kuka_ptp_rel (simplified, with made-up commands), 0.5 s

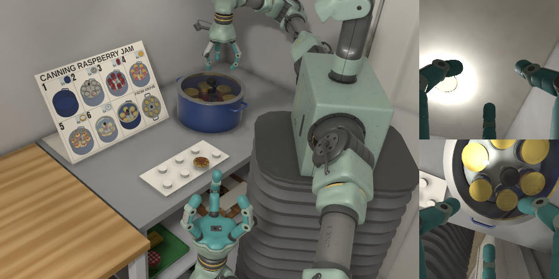R joints 127 84 -105 122 -125 135 -53, 324 -430 249, 1 0 -100, -74 -68 0, 79, tips 0 -47 147, 41 24 147, -41 24 147. L joints 39 77 -75 122 -1 149 -27, 301 391 395, 0 0 100, 11 -99 0, 72, tips 0 43 147, 38 -22 147, -39 -22 147. Torso joints 380. Base. Camera 311 970 926, 2 -81 -58, -100 -6 6

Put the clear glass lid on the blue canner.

R: PTP_REL {A1 -0.64, A2 -1.48, A3 3.10, A4 5.19, A5 4.29, A6 -0.79, A7 7.75}
R: GRIP(79.5)
L: GRIP(71.9)
